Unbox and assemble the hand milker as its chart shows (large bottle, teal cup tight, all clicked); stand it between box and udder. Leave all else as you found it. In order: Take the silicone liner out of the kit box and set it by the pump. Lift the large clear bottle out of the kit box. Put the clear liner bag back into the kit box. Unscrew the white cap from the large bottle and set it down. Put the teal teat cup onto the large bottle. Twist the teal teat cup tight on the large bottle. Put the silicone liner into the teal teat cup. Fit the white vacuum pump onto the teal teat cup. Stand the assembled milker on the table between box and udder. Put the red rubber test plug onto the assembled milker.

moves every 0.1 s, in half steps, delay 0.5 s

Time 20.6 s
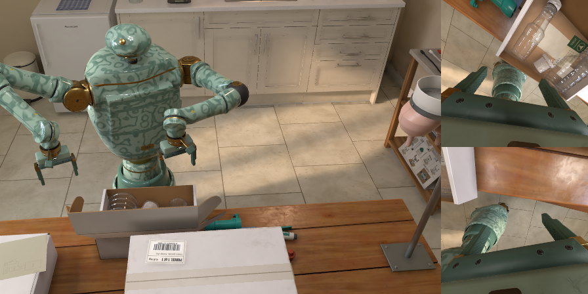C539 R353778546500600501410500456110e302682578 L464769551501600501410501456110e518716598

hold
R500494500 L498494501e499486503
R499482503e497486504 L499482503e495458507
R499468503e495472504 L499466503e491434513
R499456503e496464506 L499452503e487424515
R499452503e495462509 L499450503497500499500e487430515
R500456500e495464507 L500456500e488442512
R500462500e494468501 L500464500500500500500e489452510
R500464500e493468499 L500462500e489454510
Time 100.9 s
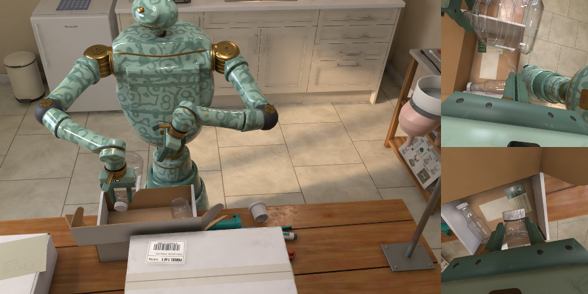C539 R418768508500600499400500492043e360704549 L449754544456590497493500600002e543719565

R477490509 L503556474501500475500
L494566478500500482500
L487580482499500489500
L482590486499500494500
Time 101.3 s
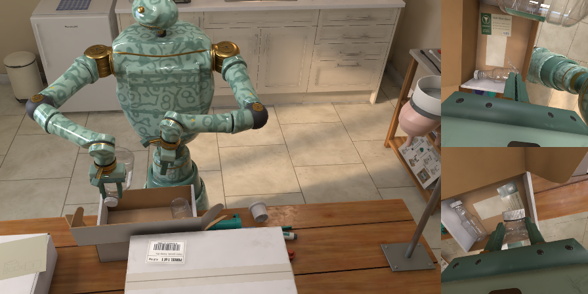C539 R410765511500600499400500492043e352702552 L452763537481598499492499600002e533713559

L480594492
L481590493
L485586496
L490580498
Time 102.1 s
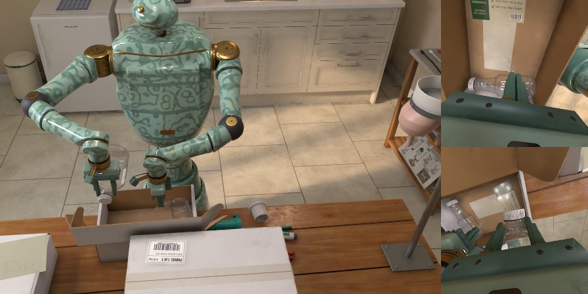C539 R406764512500600500400500492043e348701554 L448796529501600501492499600002e512726559

L499514503
L500502500500500500533
L500498500500500500500
hold
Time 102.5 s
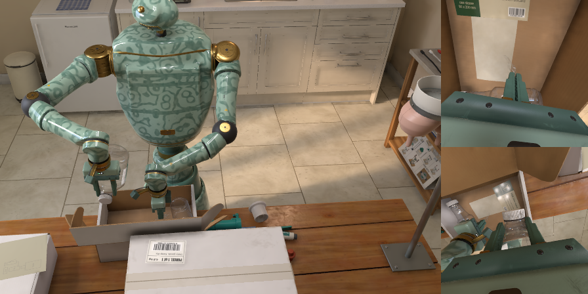C539 R406764512500600500400500492043e348701554 L447810528501600501493499600002e507734563

hold
L501498502
L499486503
L498470501
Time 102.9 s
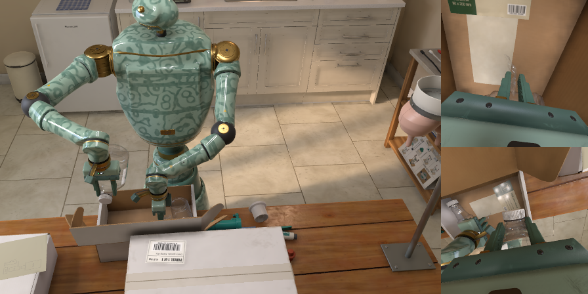C539 R406764512500600500400500492043e348701554 L447814528500600500492500600015e505736564

L500446500
L501426502
L500412500
L500408500
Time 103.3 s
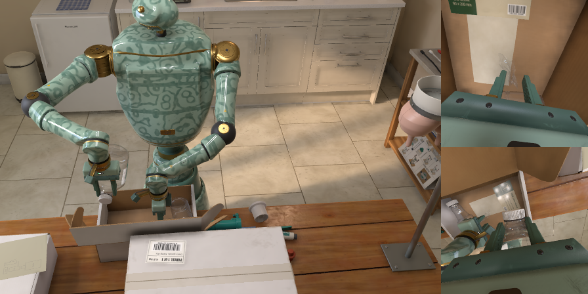C539 R406764512500600500400500492043e348701554 L447813529500600500492500600035e506736564

L501410502
L499418503
L500438500
L500460500
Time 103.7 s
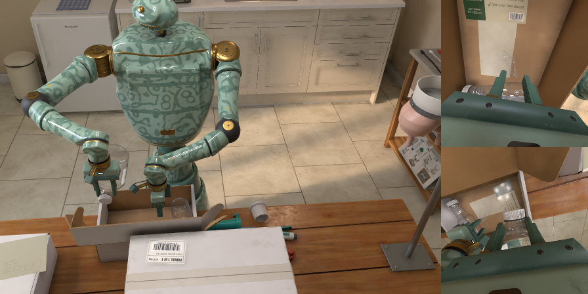C539 R406764512500600500400500492043e348701554 L447801529500600500492500600035e509732562

L501480502
hold
L500498500
hold
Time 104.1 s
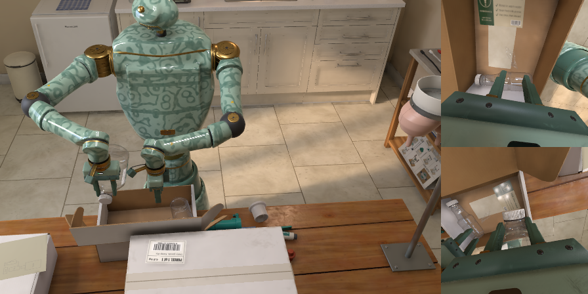C539 R406764512500600500400500492043e348701554 L447782528500600499493501600035e513722557

L501498502
L510492502
L524480504
L545464505
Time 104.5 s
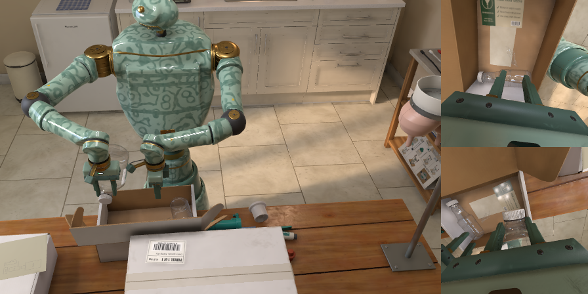C539 R406764512500600500400500492043e348701554 L447779529500600500492500600035e514719556

L565452507500502500503
R507496501496498495500 L573444505500510500500
R513494500489494492500 L573440505500522500504
R520492499481486484500 L568440503502542499500
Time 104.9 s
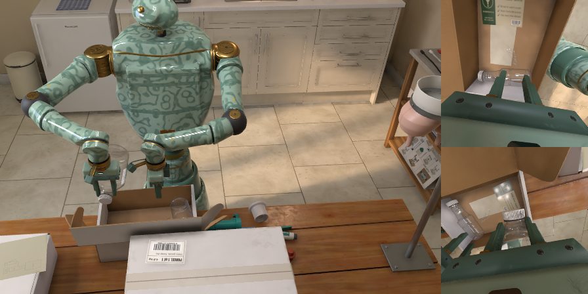C539 R406764512500600500400500492043e348701554 L448778529500600500492500600035e514718556

R528490498475482476500 L563442501502560499507
R534488497470480470500 L557442499501578497500
R538486500467478469500 L552444497499590498507
R538484500466476470500 L551444496499594498500
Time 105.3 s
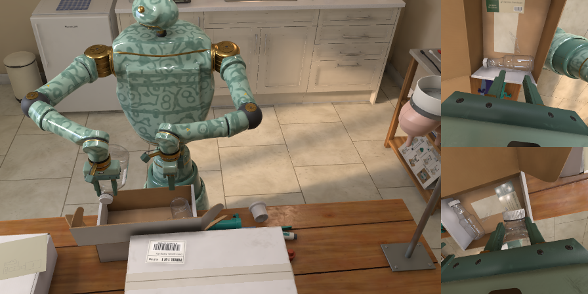C539 R407763512501600498400501492043e347701554 L460769529500600499495501600038e527712557

R538482500466476470500 L550446498501594497507e528494513
R538482502465476468500 L550444498502594499500e527496514
R538482502467476467500 L547446497500594500505e524494513
R538480502467476469500 L538452495499592498500e515494508
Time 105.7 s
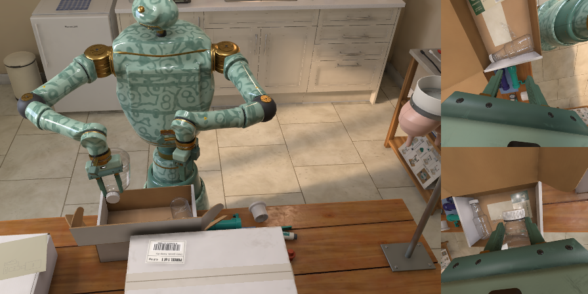C539 R414761511521596480404516476043e341705559 L475755529500600499545500589056e539706560

R537480502466478470500 L522458494499588498500e502488499
R537480504465478468500 L502466490500582500500e495480494
R536480505467476467500 L484474490500578500500e482472486
R536480505467476469500 L465482488499574498500e465482479
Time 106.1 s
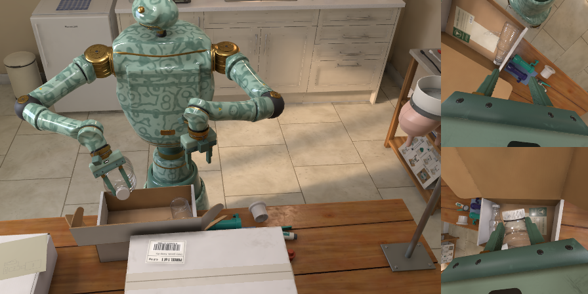C539 R421758511543583465414526457043e334712566 L484744528500600500588500547063e546705563

R534480506468478471500 L454488487499568498503e458490478
R528484507475482474500 L457494489500554500500e462492481
R523486507480484481500e503490492 L466496494498540501500e473498484
R520490504482488486500e505498491 L471496494498534501500
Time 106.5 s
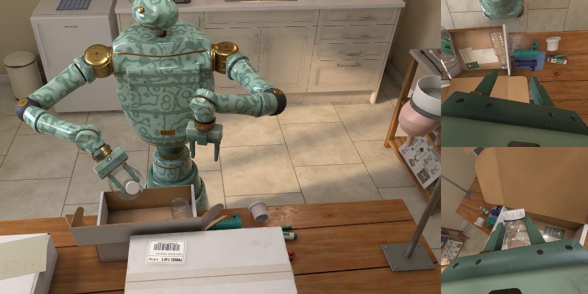C539 R430754511569557456432531433043e330718573 L489734526499600500597501475068e548702564

R519490502484490485500e511538510 L472496493500534500500
R520488506481486483500e528594535 L465496492500542500500e469494486
R524482508474482477500e546624549 L458494491498550501500e463494487
R525482510472482474500e564626551 L453492489498556501500e456494486
